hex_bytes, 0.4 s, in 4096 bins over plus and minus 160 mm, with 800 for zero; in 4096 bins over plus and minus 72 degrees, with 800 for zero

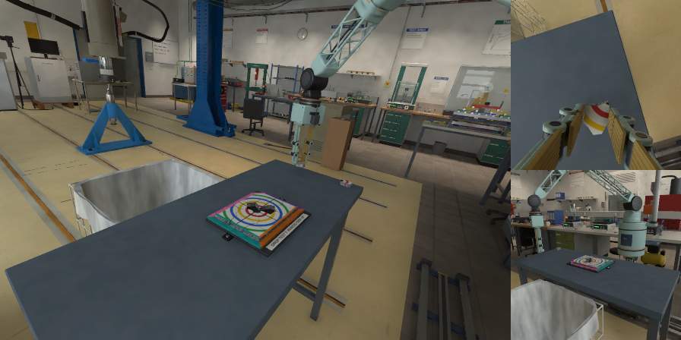R 238 332 1018, -1 100 0, 88 0 47, 41. Camera 1258, 4 37 93, 100 -9 0

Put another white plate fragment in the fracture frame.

4CB3D78007FC7F94FFD1D
